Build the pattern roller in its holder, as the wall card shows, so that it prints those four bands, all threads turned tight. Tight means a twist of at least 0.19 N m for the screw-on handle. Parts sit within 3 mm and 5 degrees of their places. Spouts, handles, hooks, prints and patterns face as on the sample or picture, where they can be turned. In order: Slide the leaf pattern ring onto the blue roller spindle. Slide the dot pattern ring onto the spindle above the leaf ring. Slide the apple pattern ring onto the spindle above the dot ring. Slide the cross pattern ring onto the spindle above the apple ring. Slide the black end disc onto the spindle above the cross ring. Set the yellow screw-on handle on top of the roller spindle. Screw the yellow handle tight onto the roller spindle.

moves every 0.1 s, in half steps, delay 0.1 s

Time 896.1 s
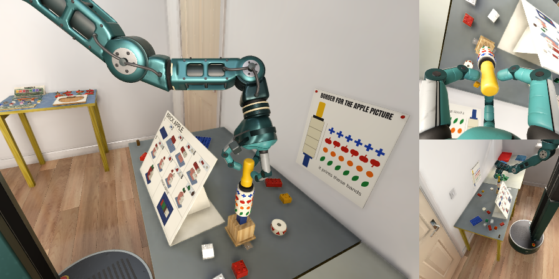C527 R528578362493599510451488587035t500474636i522513636m478513636e458513374

R503494497514424511500
R503494497511430512500
R501496498508442509500
R498496499505460507500
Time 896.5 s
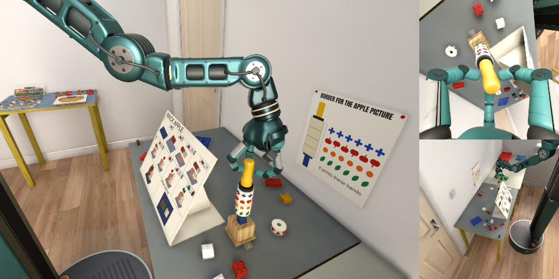C527 R528576362478597512416475548035t500474637i522513636m477513636e461509370

R498498499502482504500
hold
hold
R500500500500504500500t500502500i499499500m501499500
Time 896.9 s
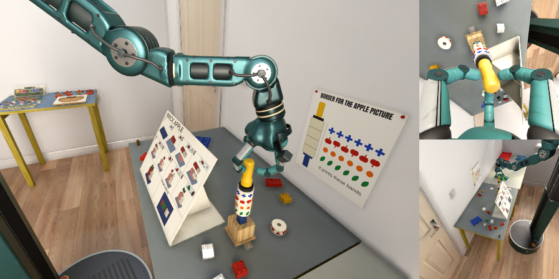C527 R528576362474596510411472536035t500474637i522513636m477513636e462507370

R500502500500506500500t500505500i496498500m504498500
R500502500500508500500
R500500500500512500500t500504500i496498500m504498500
R500498500500530500500t500503500i496498500m504498500
